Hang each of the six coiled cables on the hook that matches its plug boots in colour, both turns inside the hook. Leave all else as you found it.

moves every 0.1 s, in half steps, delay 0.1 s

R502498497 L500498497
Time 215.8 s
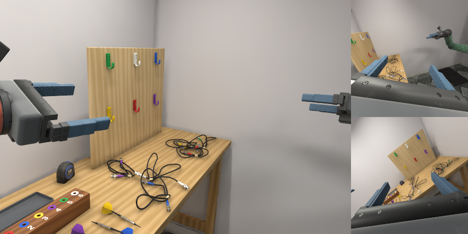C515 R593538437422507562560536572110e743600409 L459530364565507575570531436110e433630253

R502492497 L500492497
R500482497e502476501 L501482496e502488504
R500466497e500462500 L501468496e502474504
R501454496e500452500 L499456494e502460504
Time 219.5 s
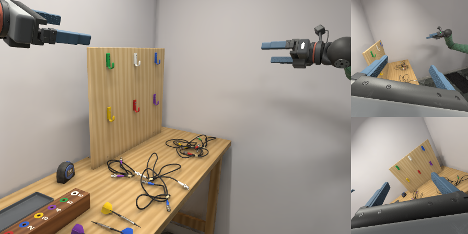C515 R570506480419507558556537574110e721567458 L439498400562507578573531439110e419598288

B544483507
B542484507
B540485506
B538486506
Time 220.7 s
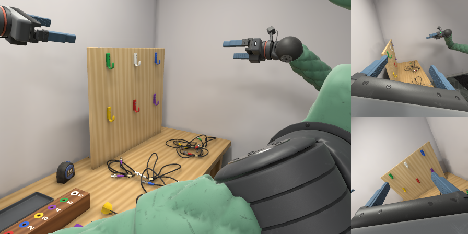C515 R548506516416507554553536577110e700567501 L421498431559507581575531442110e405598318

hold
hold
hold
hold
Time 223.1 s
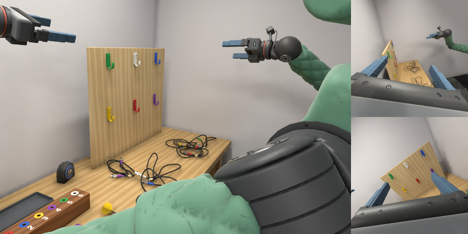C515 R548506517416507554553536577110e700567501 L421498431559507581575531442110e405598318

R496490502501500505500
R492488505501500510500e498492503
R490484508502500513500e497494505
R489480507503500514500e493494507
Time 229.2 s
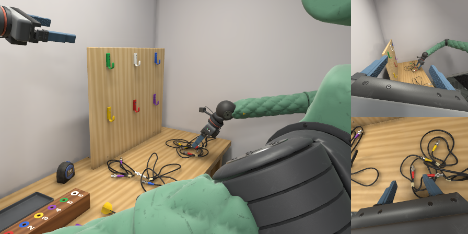C515 R525617540446582520534500594053e679549517 L421498431559507581575531442110e405598318

R498526499500508500500
R498526499500508500489
R499526497500506500500
R499528497500504500500
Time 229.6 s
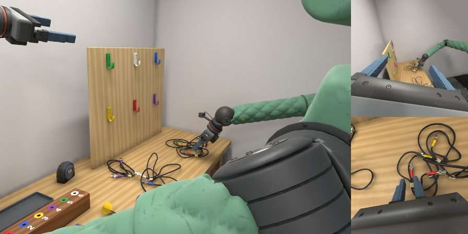C515 R525623540447582522539500592022e677551518 L421498431559507581575531442110e405598318

R499528497
R499526497
R501520498
R501514498
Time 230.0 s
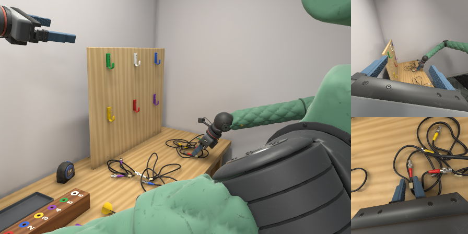C515 R525629540447582523540500591022e676553518 L421498431559507581575531442110e405598318

hold
hold
R501498498
hold
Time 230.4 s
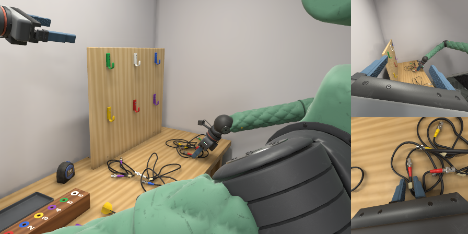C515 R525631540447582523540500591022e676554518 L421498431559507581575531442110e405598318

hold
R501496498500502500479
hold
R499496497
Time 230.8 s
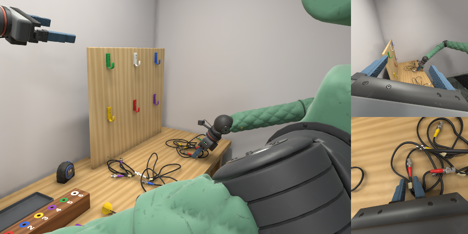C515 R525631540448582523541500591022e676554518 L420498431559507581575531442110e405598318

hold
hold
hold
hold
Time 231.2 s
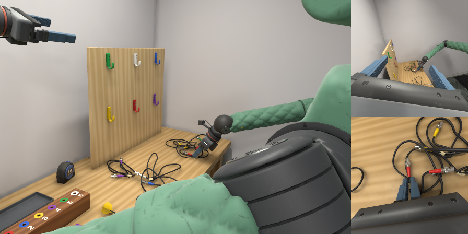C515 R525631540448582523541500591007e676554518 L421498431559507581575531442110e405598318

hold
R498492496
R498484492
R495474481e487492506
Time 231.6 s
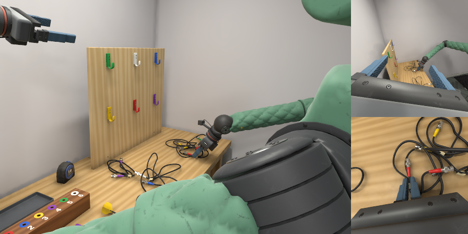C515 R524630540448582523541500591007e676553518 L421498431559507581575531442110e405598318

R492464471499502502500e487492506
R485446463498506503500e486488508
R485434460495510504500
R481418462490516505500
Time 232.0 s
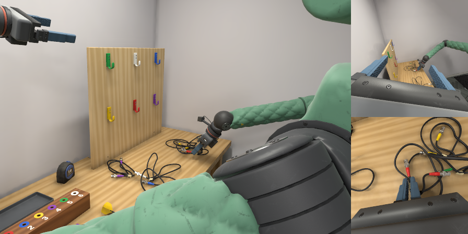C515 R523623535447582524543502590007e676551518 L421498431559507581575531442110e405598318

R479408469486522508500
R475398475484526511500
R474392482483530513500e474480512
R473402491481530512500e466478514
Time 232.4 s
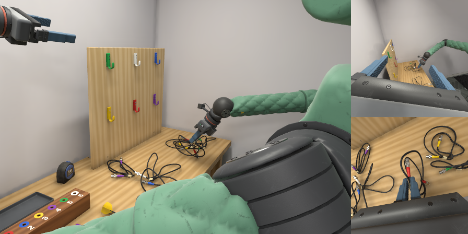C515 R519606529446581524555512583007e674548519 L421498431559507581575531442110e405598318

R471420498481530512500e465482516
R465444507481532512500
R466462514483532513500
R462474519483532513500
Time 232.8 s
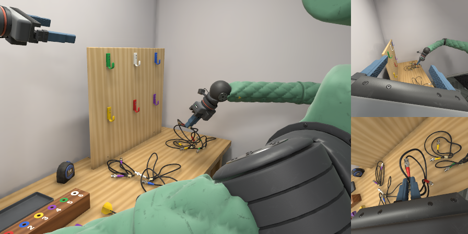C515 R512589529445580526572529563007e667544522 L420498431559507581575531442110e405598318

R464480520482532515500
R463482522480532514500
R463482522480534514500
R463484522481534512500
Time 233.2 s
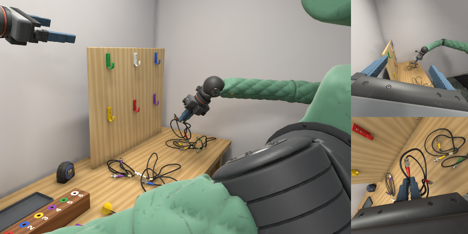C515 R504585534444578527580544540007e660545525 L421498431559507581575531442110e405598318

R462484519483532513500
R463482522483532513500e449502514
R463484522483532513500e452502513
R463482522482532515500e451504512
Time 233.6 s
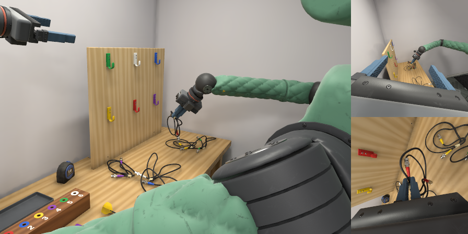C515 R496582539444577530583555514007e653545527 L420498431559507581576531442110e405597318

R463484522480532514500e451508512
R465482523481532512500
R465482523483532513500
R464482520483532513500
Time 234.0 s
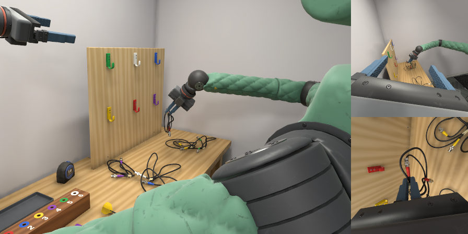C515 R489579544444576532577562487007e645546529 L420498431559507581575531442110e405597318

R464484520481532512500
R466484521481532512500
R465484523483532513500
R459486524483532513500e439504507
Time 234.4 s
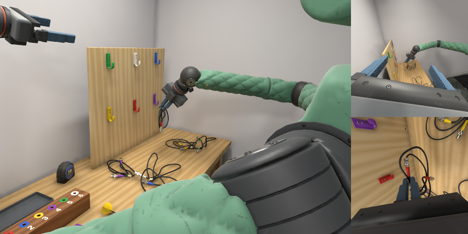C515 R481577549445576535566565461007e636548531 L420498431559507581576531442110e405598318

R454486526483530513500
R451488526484526511500
R456492522488522509500
R463494518491516506500
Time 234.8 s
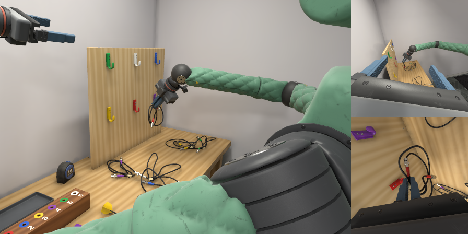C515 R473575554446576536552564443007e628548532 L420498431559507581576531442110e404598318

R478496512498510503500
R490496505499504502500
hold
hold
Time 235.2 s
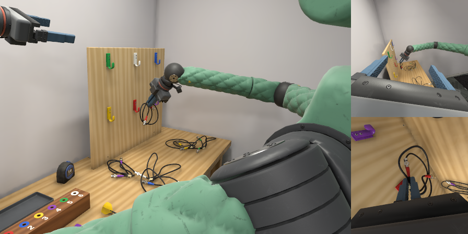C515 R467575557447576537545563437007e622549532 L420498431559507581576531442110e404598318

hold
R497496505502500501500
R489496510501500503500
R479498515502500504500
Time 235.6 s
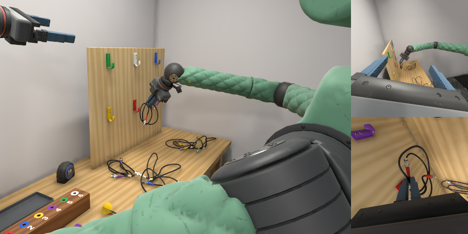C515 R466575558446576537545563437007e621549532 L420498431559507581576531442110e404598318

R471498520502502504500e465504500
R467496520502500504500e453502500
R468496518502500504500e456504499
R473504517
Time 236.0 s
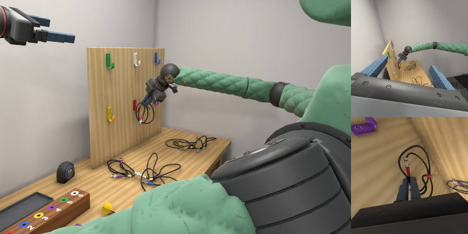C515 R460575561445574538544565437007e617549532 L420498431559507581576531442110e405597318

R480508514
R490514508
R499520506
R502524504
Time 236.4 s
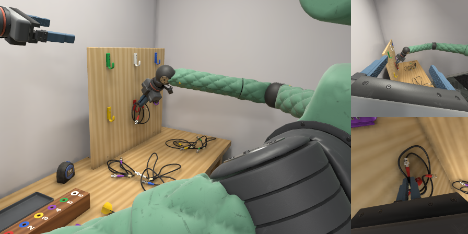C515 R456578564444574539543565438007e612551532 L420498431559507581576531442110e405597318

R503522502
R503516499
R503508499
hold
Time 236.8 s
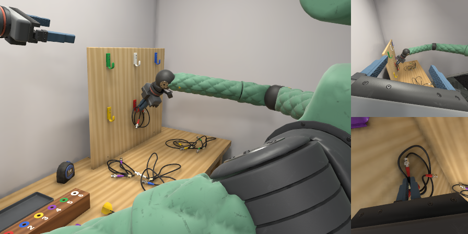C515 R456582565444573539543565438007e612553532 L420498431559507581576531442110e405597318

hold
hold
R503498499
hold
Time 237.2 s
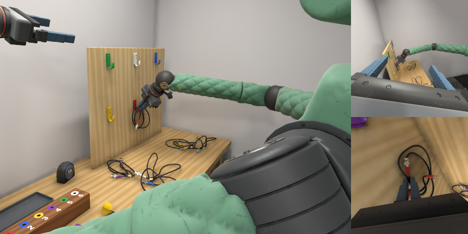C515 R456583565444573539543565438007e612553532 L420498431559507581576531442110e405597318

hold
hold
hold
hold
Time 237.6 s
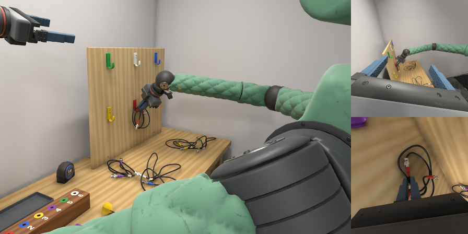C515 R456583565444573539543565438007e612553532 L420498431559507581576531442110e405597318

hold
hold
R504498500500500500512
R505502499
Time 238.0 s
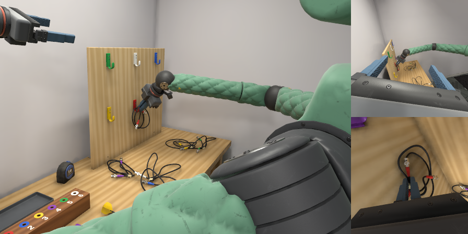C515 R456583565444573539543565438007e612553532 L420498431559507581576531442110e405597318

R507504497
R507504497
R507502497
R508500498
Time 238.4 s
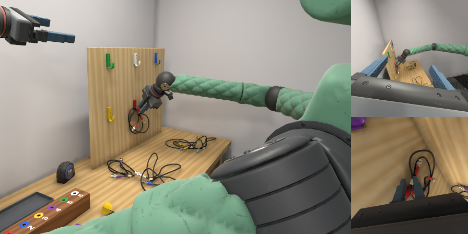C515 R456584565444573539543565438019e613553532 L420498431559507581575531442110e405597318

R515494498
R525488497
R544480494e528494501
R558476489e539490501
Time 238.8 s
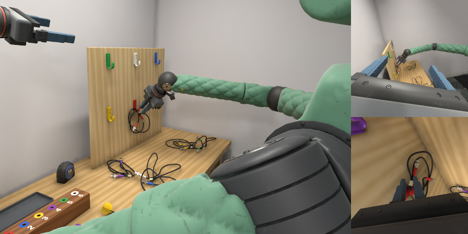C515 R459584564444573539543565438019e616553532 L420498431559507581576531442110e405597318

R557480491
R544486489
R520492494
hold
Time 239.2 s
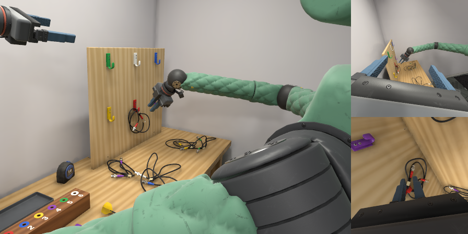C515 R470580562444573539543566438019e627551531 L421498431559507581576531442110e405597318

R501498498
hold
hold
hold
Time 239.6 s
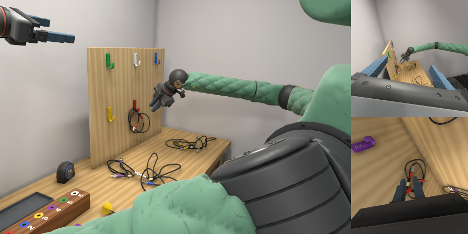C515 R471580562444574539543565438019e627551531 L420498431559507581576531442110e405598318

hold
R503496499
hold
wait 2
R504500500501498498500
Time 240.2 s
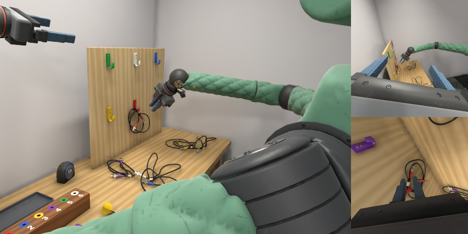C515 R471580562444574539543565438019e628551531 L420498431559507581576531442110e405598318

R508502502505492496500
R516508508507486493500
R523512509511480490504
R528518512515476488500
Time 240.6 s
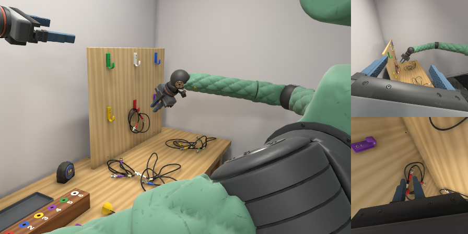C515 R473582564444574537552566445019e630551531 L420498431559507581575531442110e405598318

R532520517517472484506
R533522518517470484500
R533522518517468484500e513498498
R533524518517468484500e513498498
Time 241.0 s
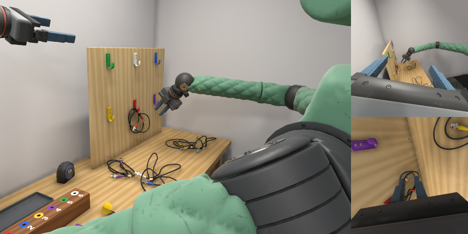C515 R480587568445576534568564466025e636551531 L420498431559507581576531442110e405597318

R533520518517468484504e513498498
R532522517517468484500
R535522519518468483500
R533522518517470484500
